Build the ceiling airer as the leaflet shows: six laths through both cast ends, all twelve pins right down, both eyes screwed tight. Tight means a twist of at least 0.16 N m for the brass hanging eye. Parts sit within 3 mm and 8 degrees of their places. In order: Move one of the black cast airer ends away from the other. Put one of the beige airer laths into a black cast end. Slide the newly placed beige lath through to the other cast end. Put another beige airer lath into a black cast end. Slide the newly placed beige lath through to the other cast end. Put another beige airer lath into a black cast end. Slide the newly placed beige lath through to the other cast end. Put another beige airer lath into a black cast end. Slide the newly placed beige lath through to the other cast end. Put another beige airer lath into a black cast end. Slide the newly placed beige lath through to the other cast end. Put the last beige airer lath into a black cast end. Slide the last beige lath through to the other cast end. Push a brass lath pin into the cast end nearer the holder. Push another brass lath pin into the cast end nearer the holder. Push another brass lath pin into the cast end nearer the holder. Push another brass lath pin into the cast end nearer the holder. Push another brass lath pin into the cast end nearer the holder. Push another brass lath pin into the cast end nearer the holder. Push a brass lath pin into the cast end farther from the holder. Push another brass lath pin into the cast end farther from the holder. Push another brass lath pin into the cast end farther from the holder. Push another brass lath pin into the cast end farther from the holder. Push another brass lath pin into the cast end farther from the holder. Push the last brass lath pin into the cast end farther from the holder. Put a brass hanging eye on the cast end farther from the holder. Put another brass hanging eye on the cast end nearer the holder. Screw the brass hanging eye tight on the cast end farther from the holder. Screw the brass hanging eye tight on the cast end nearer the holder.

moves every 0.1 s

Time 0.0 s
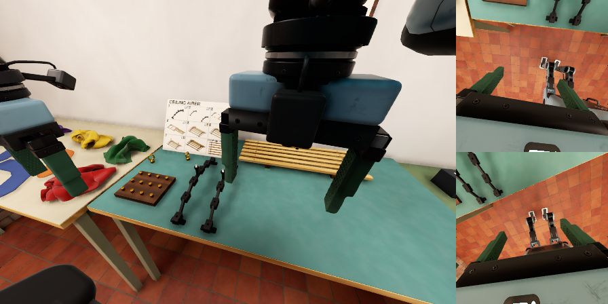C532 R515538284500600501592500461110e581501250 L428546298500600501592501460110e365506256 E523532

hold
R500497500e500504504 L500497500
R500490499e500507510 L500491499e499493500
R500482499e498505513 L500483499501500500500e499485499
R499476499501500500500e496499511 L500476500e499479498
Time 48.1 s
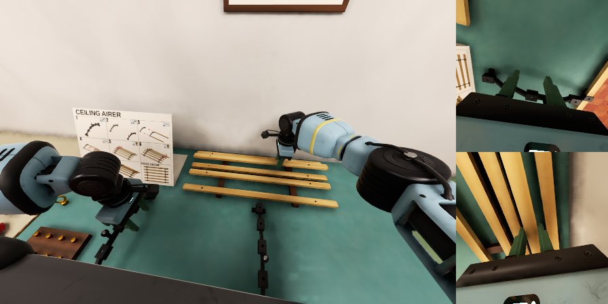C544 R558630362501600500513500599023e576559290 L433619298500600500485500401050e363544271 E508544

R514490476
R518495469
R522497462
R525500456499501500500
R527501453
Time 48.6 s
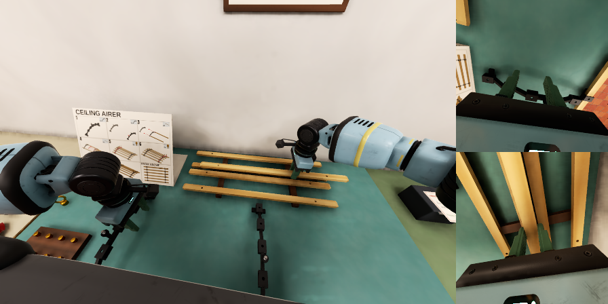C544 R569628342501600500514499599023e603552280 L433619298500600500485500401050e363544271 E508544

R527501453e545491468
R526501453e541492466
R527501453e538494464 L502500501
R528501454e535496462 L512498504
R531502456e532497460 L523495508
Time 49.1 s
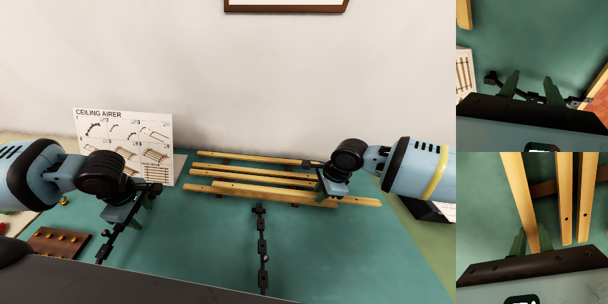C544 R583629317501600500514500599023e624548262 L436618299500600500485500401050e365544273 E508544

R536503460 L535493512
R540503466500501501500 L543492515
R545504474 L547492517
R548505481 L549491518
R550506488500500501500 L549491517e545491534
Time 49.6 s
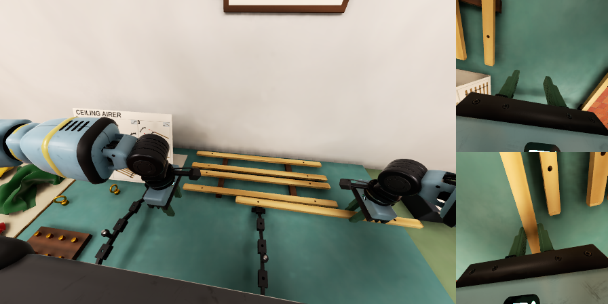C544 R606631302500600500514500599023e637549239 L461614308500600500485500401050e384540294 E508544

R552506492500500502500 L549491517e547491530
R552506493e507499479 L549490517e546494525
R551507493 L549490517e545496521
R544509494 L546491517500499500500e544497517
R534512493500501499500 L542493515e540497513
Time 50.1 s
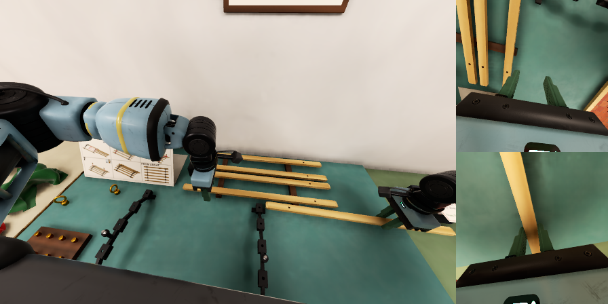C544 R632635298498600500514500599023e640549228 L487609316500600500486500401050e409537307 E508544

R516511495500501498500 L532495511
R501508498500500498500 L522495508
R496504499 L511498504500500499500
hold
hold
hold
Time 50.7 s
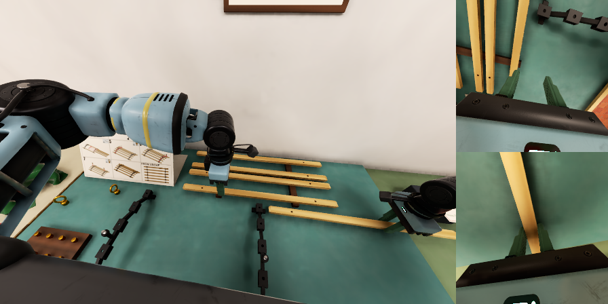C544 R634638296500600500515500599023e641550228 L495608319500600500486500401050e419537310 E508544

R496500501
R492501501
R490501500
R491501500
R492500501
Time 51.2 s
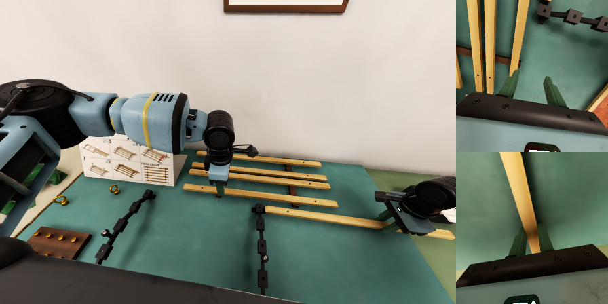C544 R630639297500600500515500599023e640551229 L495608319500600500486500401050e419537310 E508544

R493500501
R495500500
R495500500
R495500501
R495500501
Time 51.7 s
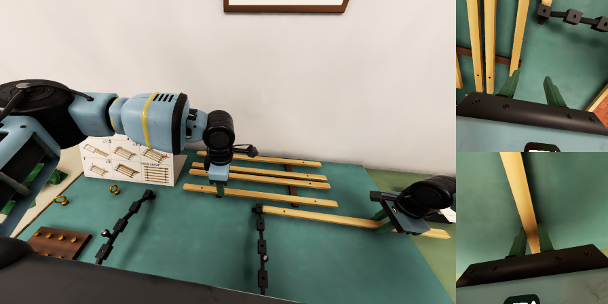C544 R627639297500600500515500599023e640551230 L495608319500600500486500401050e419537310 E508544

R495500501
R495500500
R496500500
hold
hold
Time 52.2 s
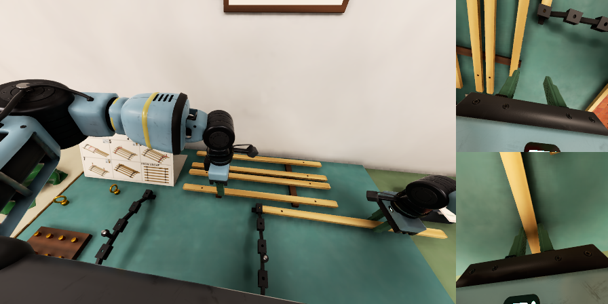C544 R625639297500600500515500599023e640551230 L495608319500600500486500401050e419537310 E508544

hold
R489500502 L500500500500500500486
R476500504
R464500506
R456500506
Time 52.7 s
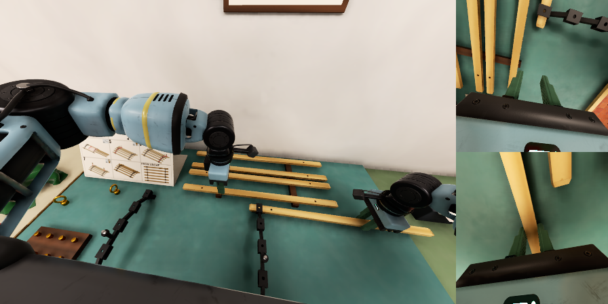C544 R614639300500600500515500599023e639551234 L495608319500600500486500401036e419537310 E508544

R452500507e491499525
R452500507 L499501500
R451500508 L493506501
R450501507 L484513502
R451501507 L476520503
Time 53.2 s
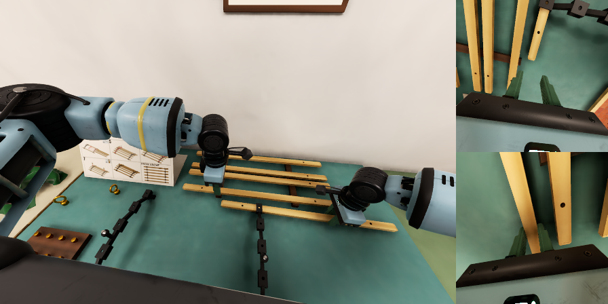C544 R587640304500600500515500599023e633553249 L490611320500600500486500401036e416538309 E508544

R450500507500499500500e479502533 L470525504
R450500507e477501534 L467528505
R451500507e474503533 L465529505e474511492
R453501506e473505530 L466529504
R456500506 L470524504501500500500
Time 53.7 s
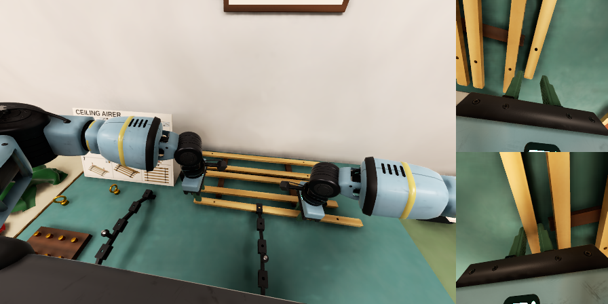C544 R561640308500600500515500599023e620554266 L473626322500600500486500401036e403545305 E508544

R464501505 L477520503
R475501503 L484514502
R487501501499498500500 L492507502
hold
R500501499500499500500 L500500500
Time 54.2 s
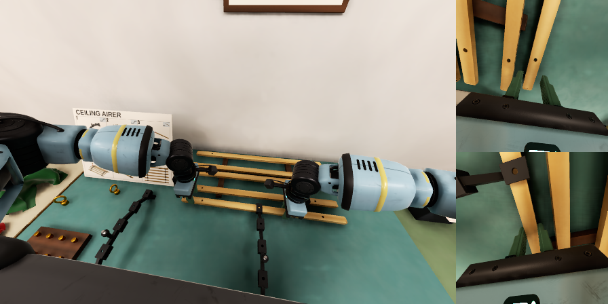C544 R552640310500600500514500599023e613556273 L467631323500600500485500401036e397548303 E508544

hold
hold
R500500499 L501508500500501500500
L501517501500502500500
L501520501500502500500
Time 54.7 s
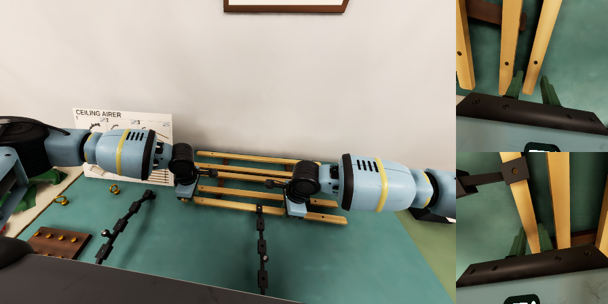C544 R552640310500600500514500599023e613556273 L467636323500600500484500401036e398550303 E508544

L500517500
L500510500
hold
hold
R500501499499500500510 L500500500500500500464
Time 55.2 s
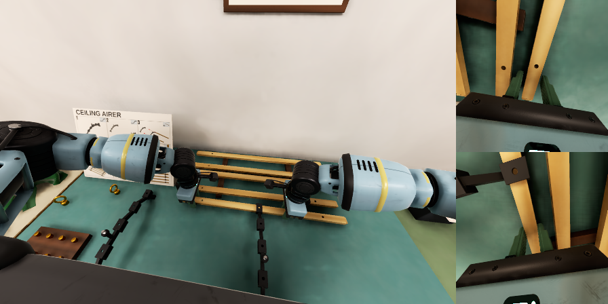C544 R552640310500600500514500599023e613556273 L467640323500600500483500401036e399553303 E508544

R500501499499500500509
hold
hold
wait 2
R500489500 L490500501
R500479503 L479500502
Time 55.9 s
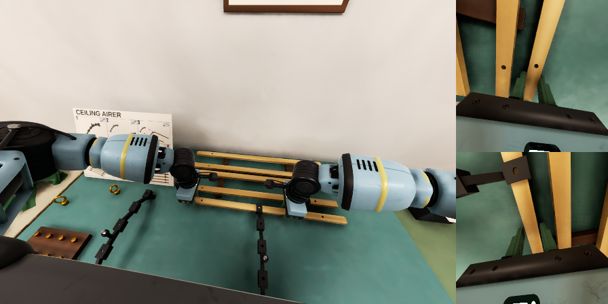C544 R552638310500600499514501599032e613555273 L466640324500600500483500401023e398553303 E508544

R501479518 L470499502500499500500e477495488
R502485534e489491510 L466499503e475494486
R503490545e483494514 L465500504e475495484
R503492550e479498515 L466500504e476497483
R503494550e476502516 L468500504e479498484
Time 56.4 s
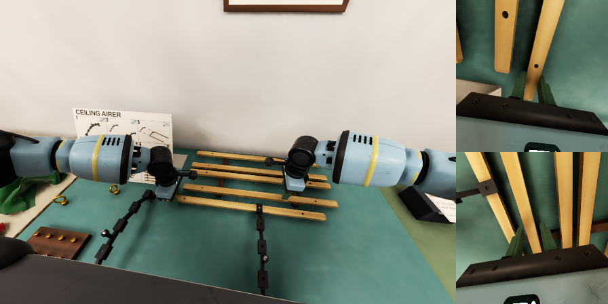C544 R554630328500600499514501599032e606552278 L448639325500600500484500401023e385550295 E508544

R503495549501500500500e473503516 L471500503e482498485
R503495547e471504516 L475500503e485498487
R503496544e469504515 L480500503
R503502532 L489501501
R501505521 L496499501
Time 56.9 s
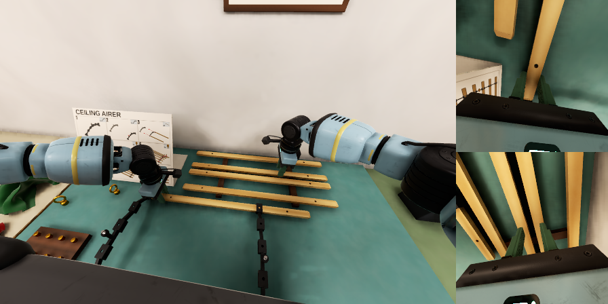C544 R556628351500600499514501599032e591554286 L436640327500600499484500401023e378550289 E508544

R501506510 L500499500
hold
hold
hold
L498501501
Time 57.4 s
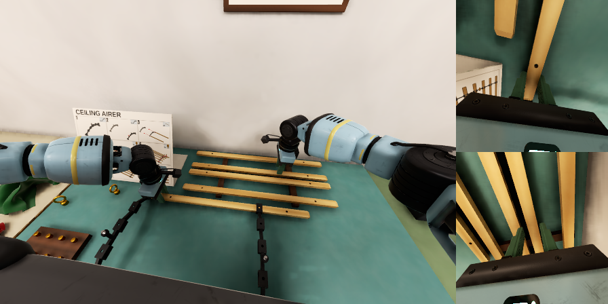C544 R556630354500600500514500599032e588555287 L436639327500600500484500401023e378550289 E508544

L496502503
L493501503
L490500502
L487500502501499500500
L485501502
